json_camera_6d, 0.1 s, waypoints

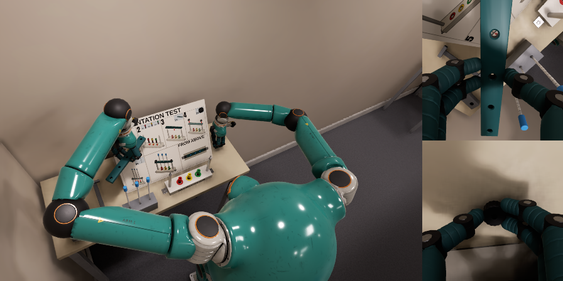R 22 7 1287, -14 60 79, 42 76 -50, 17, tips 0 -17 145, 12 16 146, -12 17 147. L -298 57 911, -15 60 79, 91 39 -13, 21, tips 0 19 145, 12 -19 146, -12 -19 147. Base. Camera 1888, 14 -60 -79
{"right": {"position": [0.022, 0.007, 1.287], "rotation": [0.898, -0.257, 0.357, 0.416, 0.761, -0.498], "gripper": 0.017, "thumb": [0.000, -0.017, 0.145], "index": [0.012, 0.016, 0.146], "middle": [-0.012, 0.017, 0.147]}, "left": {"position": [-0.298, 0.057, 0.911], "rotation": [0.385, -0.700, 0.602, 0.911, 0.391, -0.128], "gripper": 0.021, "thumb": [0.000, 0.019, 0.145], "index": [0.012, -0.019, 0.146], "middle": [-0.012, -0.019, 0.147]}, "base": [0.000, 0.000, 0.000]}

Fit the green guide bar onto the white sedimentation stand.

{"right": {"position": [0.021, 0.007, 1.287], "rotation": [0.898, -0.257, 0.357, 0.416, 0.761, -0.497], "gripper": 0.003, "thumb": [0.000, -0.008, 0.142], "index": [0.012, 0.009, 0.144], "middle": [-0.012, 0.009, 0.144]}, "left": {"position": [-0.221, 0.063, 0.948], "rotation": [0.601, -0.580, 0.550, 0.787, 0.550, -0.279], "gripper": 0.006, "thumb": [0.000, 0.003, 0.139], "index": [0.012, -0.008, 0.143], "middle": [-0.012, -0.005, 0.142]}, "base": [0.000, 0.000, 0.000]}
